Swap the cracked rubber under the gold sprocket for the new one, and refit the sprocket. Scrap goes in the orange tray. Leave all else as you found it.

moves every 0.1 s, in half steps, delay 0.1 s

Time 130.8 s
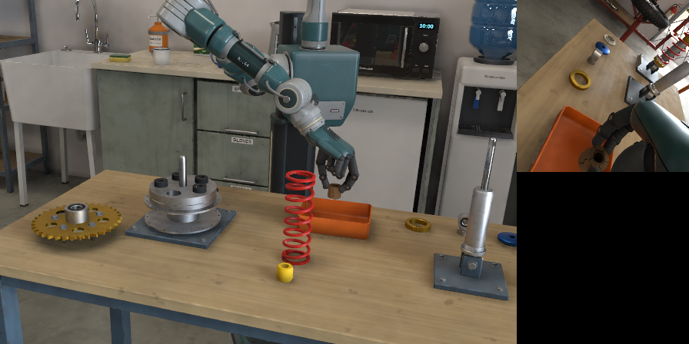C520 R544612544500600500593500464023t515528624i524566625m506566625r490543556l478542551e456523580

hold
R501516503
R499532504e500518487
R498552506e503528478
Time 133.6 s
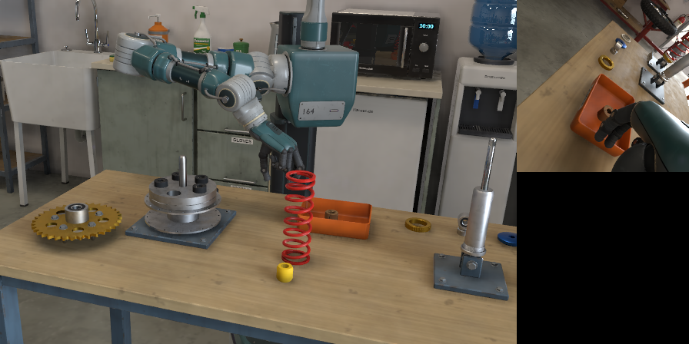C520 R511614559500600499596499473042t515518624i524575625m506575625r490540566l478539560e422551606

R394506553502490501500e484688619
R389510554501492503500e509660613
R392516552501492503500e522624604
R399522549501492504500
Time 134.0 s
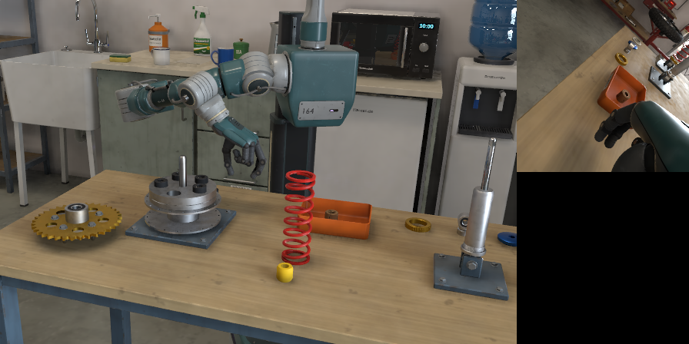C520 R489615570501600499598499479042t515518624i524575625m506575625r490540566l478539560e417588631

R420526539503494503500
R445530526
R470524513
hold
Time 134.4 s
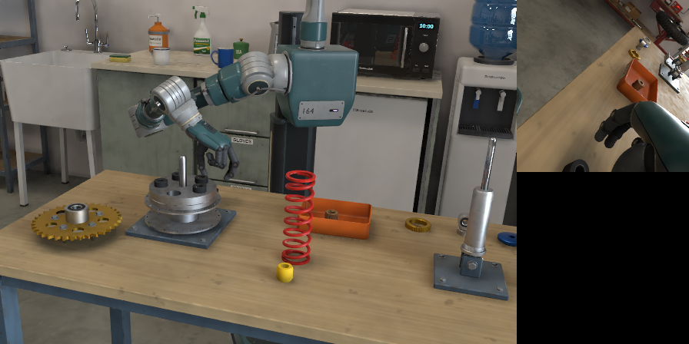C520 R474620577501600500598499482042t515518624i524575625m506575625r490540566l478539560e422603646

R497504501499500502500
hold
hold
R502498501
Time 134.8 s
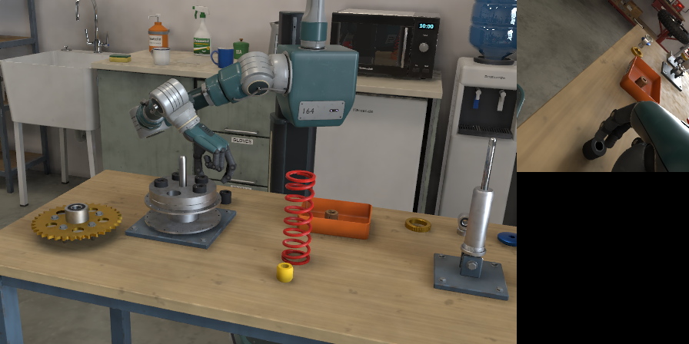C520 R473621577500600500598500483042t515518624i524575625m506575625r490540566l478539560e423604647

hold
R514502496
R529508489
R535518484
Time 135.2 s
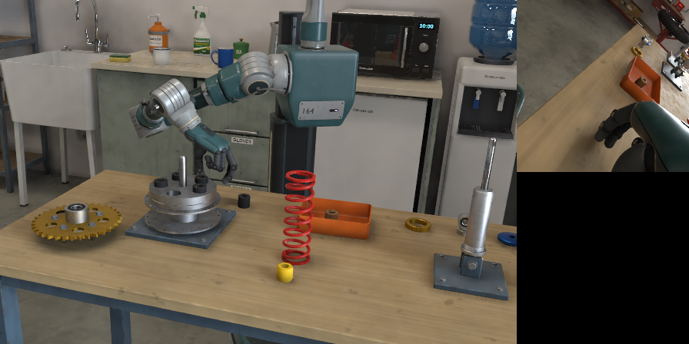C520 R475621576500600500598500482042t515518624i524575625m506575625r490540566l478539560e422603647

R532528487t500501500i500499500m500499500
R520532492t500505500i500495500m500495500
R509534499500500500500
R502524501t500502500i500499500m500498500
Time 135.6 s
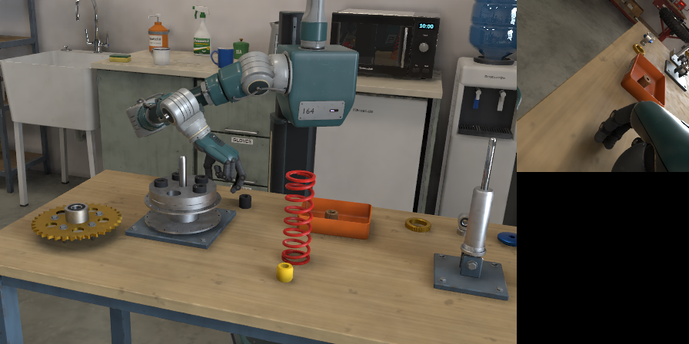C520 R480627574500600500598500483036t515521624i524572625m506572625r490540566l478539560e421602644

Rt501506499i500498499m500498499l501500499
R502502501t500502500i500499500m500498500l501500500
Rt500506499i500497500m500497500r500500499l500500499
Rt500499501i500501501m500501501
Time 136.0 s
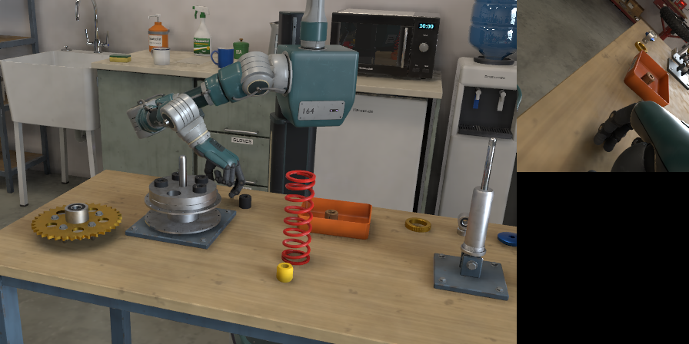C520 R480630574500600500598500483029t515525624i524570625m506569625r490540566l479539559e422602644

Rt500503500i500496500m500496500r500500501l500500501
Rt500503500i500495500m500495500r500500501l500500501
Rt500505500
Rt500504500i500495500m500495500
Rt500503500i500495500m500495500
